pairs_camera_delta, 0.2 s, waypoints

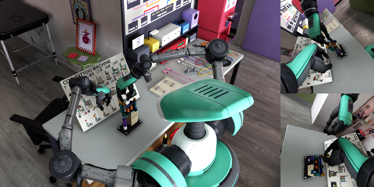R -77 27 1252, -3 77 64, -96 16 -24, 4, tips 15 32 124, 16 58 126, 7 44 67, -10 41 60, -21 40 54. L -167 58 1185, 0 76 65, -60 52 -61, 10, tips 15 -29 125, 15 -65 125, 6 -43 74, -10 -40 66, -22 -39 60. Base. Camera 1950, 0 -76 -65

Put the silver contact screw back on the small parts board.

R: position x=+0 y=-4 z=-4 grip=-4 thumb thumb_x=+0 thumb_y=+5 thumb_z=-1 index index_x=+1 index_y=-5 index_z=-1 middle middle_x=+0 middle_y=+0 middle_z=-1 ring ring_x=+0 ring_y=+0 ring_z=-1 little little_x=+0 little_y=+0 little_z=+0 | L: position x=+0 y=+0 z=+0 grip=-1 thumb thumb_x=+0 thumb_y=+0 thumb_z=+0 index index_x=+0 index_y=+1 index_z=+0 middle middle_x=+0 middle_y=+0 middle_z=+0 ring ring_x=+0 ring_y=+0 ring_z=+1 little little_x=+0 little_y=+0 little_z=+0 | base forward=+0 left=+0 turn_left=+0.0
